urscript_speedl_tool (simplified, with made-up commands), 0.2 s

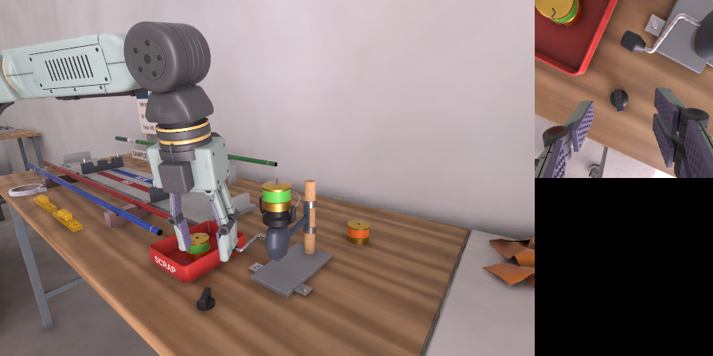R -96 202 380, 4 99 14, 97 -1 -24, 56. Camera 309, -1 28 96, 100 3 0

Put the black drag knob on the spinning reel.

speedl(in_tool([-0.040, -0.027, 0.140, 0.08, -0.50, -0.51]), a=5)
rq_move(136)
